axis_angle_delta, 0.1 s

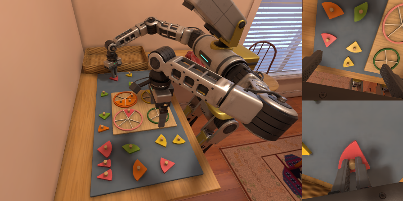R 540 -345 876, 0 0 -100, 79 62 0, 11. L 400 238 1076, 0 0 -100, 0 -100 0, 110. Base. Camera 531 640 1497, -19 -73 -66, -97 22 4

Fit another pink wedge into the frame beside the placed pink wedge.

right position: 0.0 0.0 0.6; gripper: 0.0
base: 0.0 0.0 0.0
